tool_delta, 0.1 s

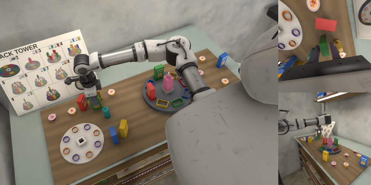R -248 786 587, -1 100 0, -22 0 98, 34. Base. Camera 862, -4 78 62, 100 6 0

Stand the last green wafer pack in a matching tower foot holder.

R500500500500500500484 B500500500
